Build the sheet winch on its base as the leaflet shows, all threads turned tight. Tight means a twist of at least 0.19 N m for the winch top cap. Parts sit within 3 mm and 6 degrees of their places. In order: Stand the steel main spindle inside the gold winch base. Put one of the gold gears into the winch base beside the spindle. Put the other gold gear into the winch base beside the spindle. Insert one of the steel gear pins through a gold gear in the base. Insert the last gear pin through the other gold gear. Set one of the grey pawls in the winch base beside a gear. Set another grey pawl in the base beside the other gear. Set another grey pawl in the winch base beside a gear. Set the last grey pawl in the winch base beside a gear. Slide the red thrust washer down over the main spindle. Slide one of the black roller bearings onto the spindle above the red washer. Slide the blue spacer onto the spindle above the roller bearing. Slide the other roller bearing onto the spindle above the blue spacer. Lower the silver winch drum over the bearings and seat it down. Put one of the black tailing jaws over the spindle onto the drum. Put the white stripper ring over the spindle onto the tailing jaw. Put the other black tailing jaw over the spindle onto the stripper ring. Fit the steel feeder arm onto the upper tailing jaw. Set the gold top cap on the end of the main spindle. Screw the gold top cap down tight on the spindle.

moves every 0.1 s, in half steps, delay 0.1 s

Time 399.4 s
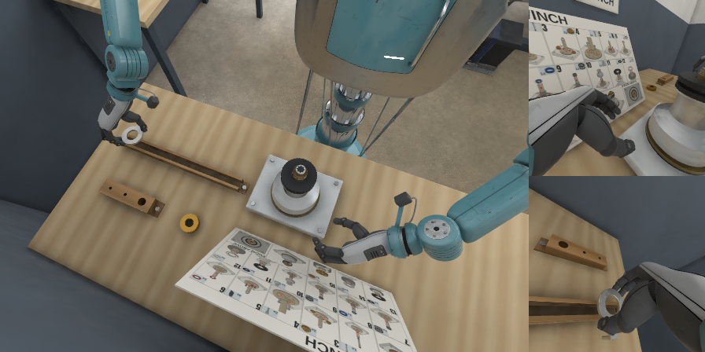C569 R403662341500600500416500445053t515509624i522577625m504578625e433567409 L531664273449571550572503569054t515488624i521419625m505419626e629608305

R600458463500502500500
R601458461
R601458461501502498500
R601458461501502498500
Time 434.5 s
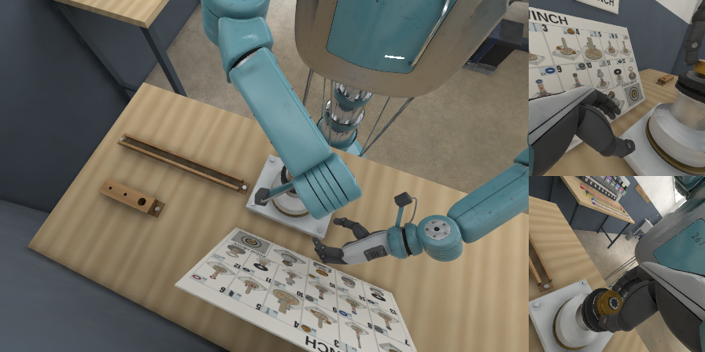C569 R513633302500600500504500600049t515514625i521578626m504578625e487567337 L531664273449571549572503569054t515488624i521419625m505419626e629608305

R500500500500502500500t500499500i500499500m500495500
R500500500500504500500t500506499i500496499m500498499
R501500498500520500500t501515497i499491498m500496498
R501500498498542499500t502524495i499485497m500493498
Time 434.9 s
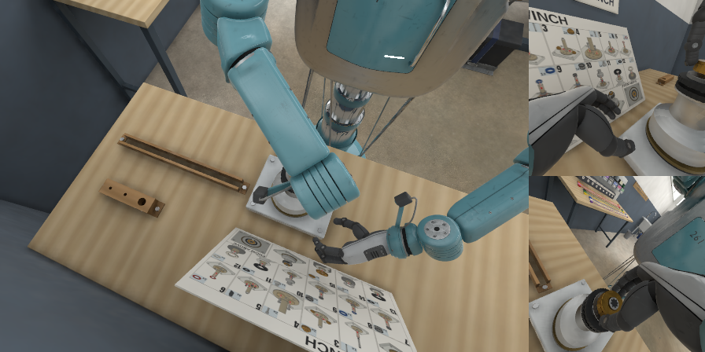C569 R513633302500600500508500600047t515515624i521576625m504576625e487568337 L531664273449571549572503569054t515488624i521419625m505419626e629608305

R502500501498570499500t502523495i499485497e450500517
R502502501500594500500t502523496i499483497m501490498
R503502499500608500500
R503502497500614500500e407498552
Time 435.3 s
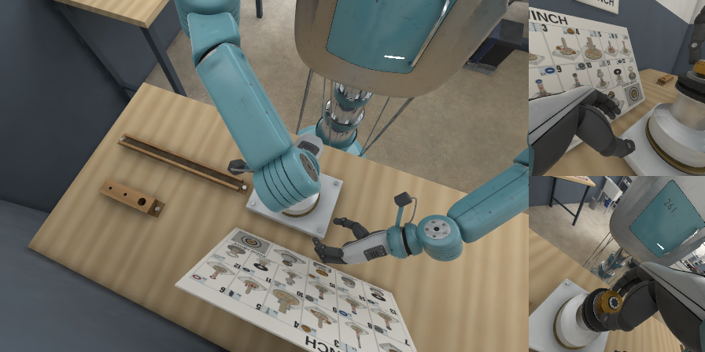C569 R514633302499600500559500581044t515517624i521575625m504576625e477568340 L531664273449571549572503569054t515488624i521419625m505419626e629608305

R503502497500614500500t501523495
R501502496498614499500
R501502496498612499500e425478564
R500502494498610499500e443456553
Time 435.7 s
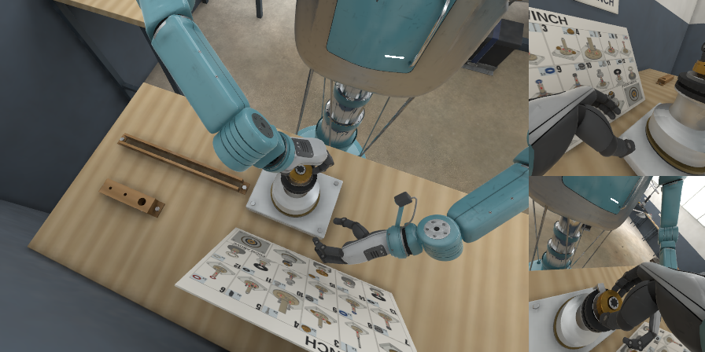C569 R514633302499600500599501512043t516517624i521575625m505575625e458567352 L531664273449571549572503569054t515488624i521419625m505419626e629608305

R500502494498594499500e465440535
R500502494498568499500
R500502494498548499500
R499502496498542499500e508446496
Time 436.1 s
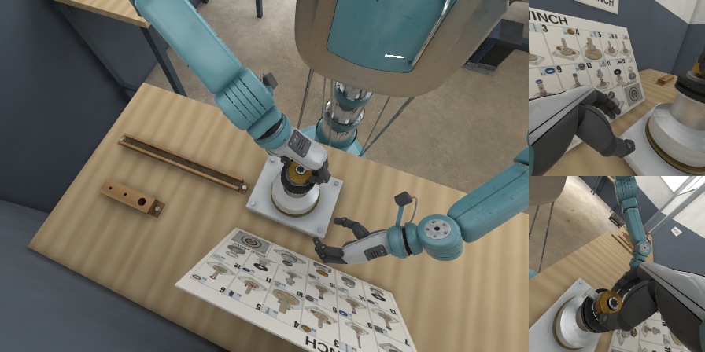C569 R514633302499600501590501457043t516516624i521574625m505574625e450557360 L532663273449571549572503569054t515488624i521419625m505419626e629608305

R497502495497540501500
R497502495499540502500e523442487
R499502497499542502500e508482496
R499502497500544500500
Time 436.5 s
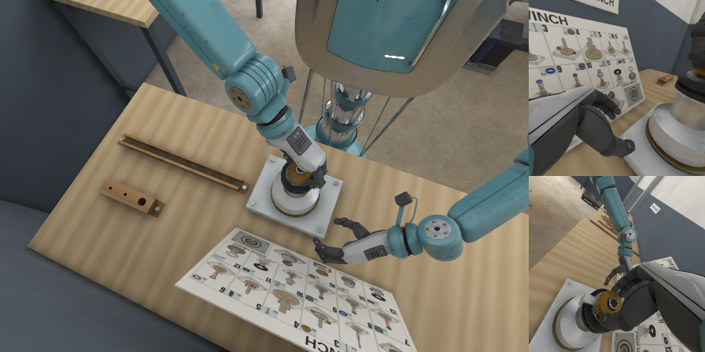C569 R514633302500600501571501429043t516516624i521574625m505574625e453545359 L532663273449571549572503569054t515488624i521419625m505419626e629608305

R497502495500546500500
R497502495499546502500
R497502495499552504500
R496504494499576502500e509544486
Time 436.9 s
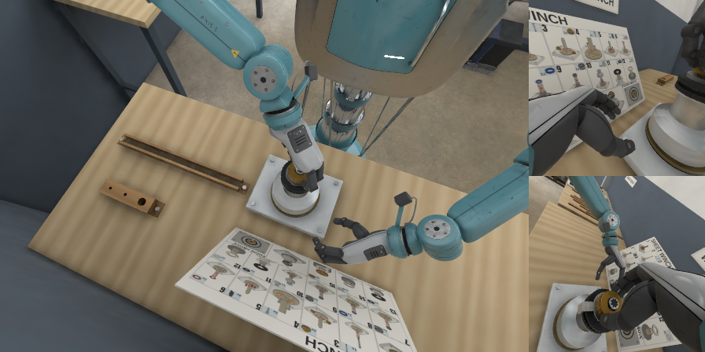C569 R515633301500600501544501410043t515516624i521574625m504574625e450552361 L531663273449571549572503569054t515488624i521419625m505419626e629608305

R496502494499600502500
R496502494499612502500e548538448
R496502494499616502500
R495502496499616502500e572532439
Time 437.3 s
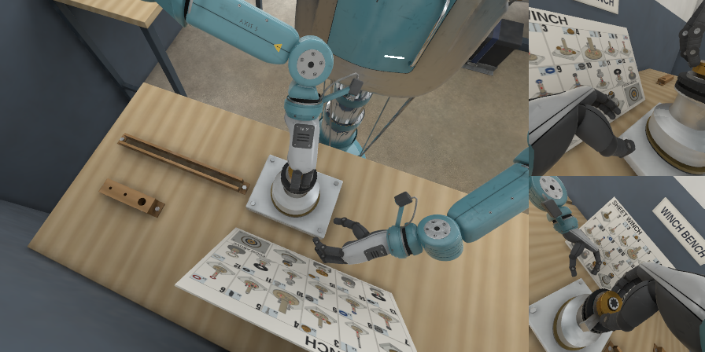C569 R514633301501600501474501403043t515515624i521573625m505574625e455560355 L532664273449571549572503569054t515488624i521419625m505419626e629608305

R494502498499610502500
R494502498499592502500
R496502499501568503500
R496502499501536503500
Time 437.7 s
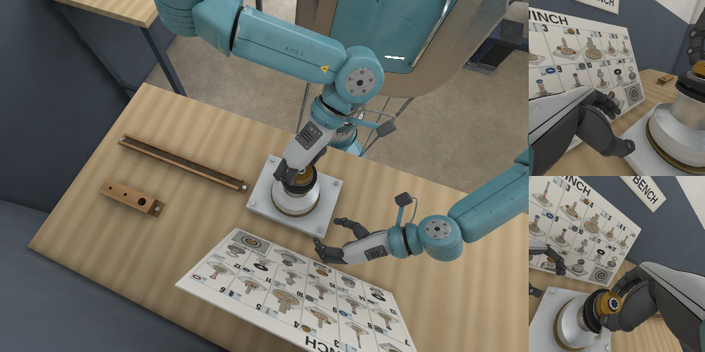C569 R514633301501600499417501444043t514515624i521573625m504574625e468568345 L532664273449571549572503569054t515488624i521419625m505419626e629608305

R498502499501512503500
hold
hold
Rt502518497i500491498m500495499
R496502499502496501500t501505500i500497500m500499500
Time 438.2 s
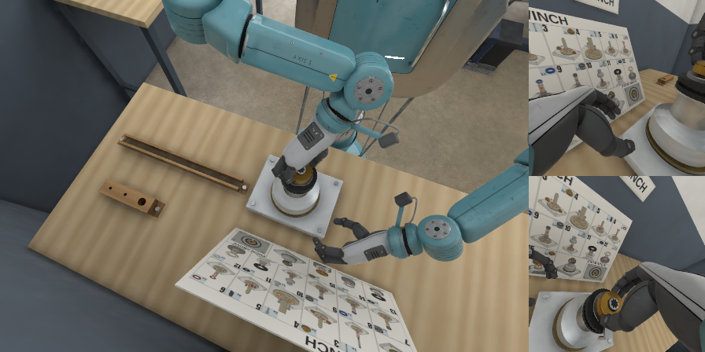C569 R514633301500600500412500453043t514515624i521573625m504574625e472570343 L532663273449571549572503569054t515488624i521419625m505419626e629608305

R496502499502494501500t500499500i500501500m500501500
R498502499502490501500t500499500i500501500m500501500
R500502500500472500500t500499500i500502500m500502500e485484508
R500502500500448500500t500499500i500503500m500503500
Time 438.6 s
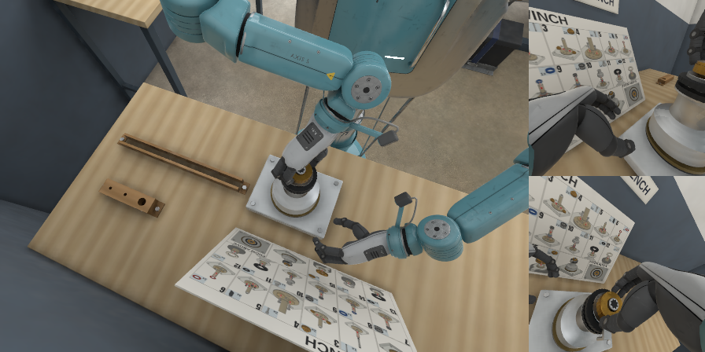C569 R514633301500600500415500448047t514512624i521574625m504575625e471569344 L531664273449571549572503569054t515488624i521419625m505419626e629608305

R500502500500420500500t500496500i500508500m500507500
R500502500500400500500e433466545
R502500501500390500500
R504498501500386500500t500501500e437466557
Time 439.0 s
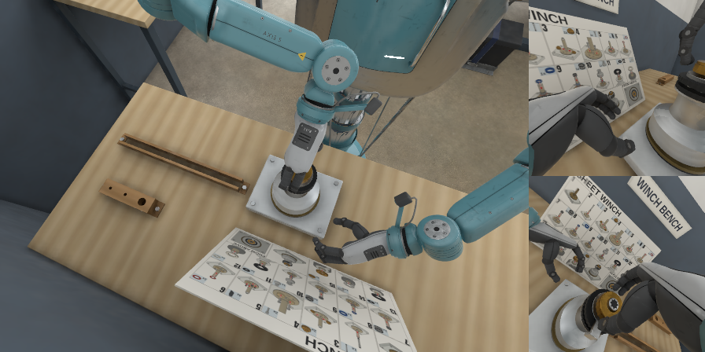C569 R514634300500600500450500413057t515509625i521581626m504581625e461564350 L531664273449570550572503569054t515488624i521419625m505419626e629608305

R503500503500386500500t500502500
R501500503500390500500t501503500e466456539
R499500502500414500500
R501496498501440498500
